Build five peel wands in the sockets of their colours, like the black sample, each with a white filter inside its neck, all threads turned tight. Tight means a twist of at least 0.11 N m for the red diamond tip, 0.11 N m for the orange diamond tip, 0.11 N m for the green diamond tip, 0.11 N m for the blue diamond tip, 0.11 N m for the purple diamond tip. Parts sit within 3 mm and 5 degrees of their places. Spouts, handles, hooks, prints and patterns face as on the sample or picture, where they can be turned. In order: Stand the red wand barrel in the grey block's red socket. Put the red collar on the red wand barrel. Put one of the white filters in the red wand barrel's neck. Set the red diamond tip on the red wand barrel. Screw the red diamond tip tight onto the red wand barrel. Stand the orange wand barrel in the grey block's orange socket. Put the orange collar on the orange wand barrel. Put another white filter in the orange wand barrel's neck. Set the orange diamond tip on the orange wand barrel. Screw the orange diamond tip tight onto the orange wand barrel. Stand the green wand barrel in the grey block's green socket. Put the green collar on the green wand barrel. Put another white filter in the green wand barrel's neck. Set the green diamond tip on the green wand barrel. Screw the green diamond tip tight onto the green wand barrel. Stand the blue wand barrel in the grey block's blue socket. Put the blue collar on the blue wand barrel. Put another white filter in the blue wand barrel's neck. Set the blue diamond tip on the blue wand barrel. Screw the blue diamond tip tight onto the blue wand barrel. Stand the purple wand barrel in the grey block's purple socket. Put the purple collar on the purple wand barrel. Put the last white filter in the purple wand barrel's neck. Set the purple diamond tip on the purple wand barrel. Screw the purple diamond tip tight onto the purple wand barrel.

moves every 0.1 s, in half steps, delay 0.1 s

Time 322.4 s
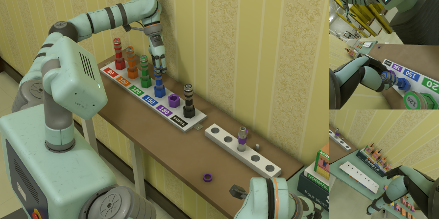C543 R552728407500600500583500556081t513490603i518589604m503590605e490726351 L483780605500600500464500593019t514476604i520444605m505445605e413737595

L497498498500496500500t501500500i500501500m500501500
Lt501501500i500499500m500499500
Lt501501500i500498500m500498500
Lt500501500i500497500m500497500
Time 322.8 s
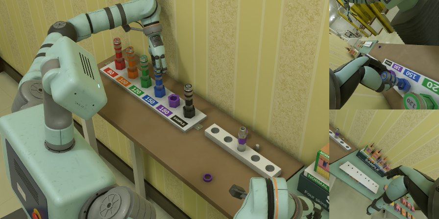C543 R552728407500600500583500556081t513490603i518589604m503590605e490726351 L483780605500600499462501592022t515478604i520442605m504444605e412737595

L497496500t500502500i500497500m500497500
L497490500502502501500t499510500i500492500m500490500
L497484498t498514500i500487500m501486500
L498474496500494500500t498513500i500489500m501487500
L501464496500484500500
